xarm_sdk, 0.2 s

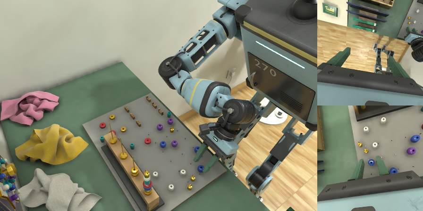R 473 51 58, 51 0 -86, 0 -100 0, 35. L 356 325 352, 0 0 -100, 0 -100 0, 110. Base. Camera 821 311 743, -40 -57 -72, -82 57 0
right.set_servo_cartesian([472.7, 51.3, 57.8, 179.7, -30.8, 0.3])
right.set_gripper_position(273)
left.set_servo_cartesian([356.1, 325.1, 352.3, 180.0, 0.0, -0.1])
left.set_gripper_position(850)
base.move(0.0, 0.0, 0.0)

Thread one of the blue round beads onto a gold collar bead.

right.set_servo_cartesian([471.3, 51.0, 39.8, 179.7, -30.8, 0.3])
left.set_servo_cartesian([356.1, 324.8, 352.3, 180.0, 0.0, -0.1])
base.move(0.0, -0.2, 0.0)
